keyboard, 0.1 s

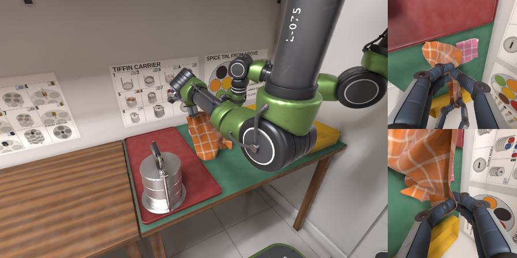R 127 344 785, -29 69 66, -38 -72 59, 0, tips 0 -2 145, 12 4 147, -12 5 148. L -13 340 725, 15 91 39, -14 -37 92, 0, tips 0 4 146, 12 -5 147, -12 -4 148. Base. Camera 570, -2 50 87, 100 4 0

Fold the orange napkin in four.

R> a3 f6 w8 L> a3 f6 w7
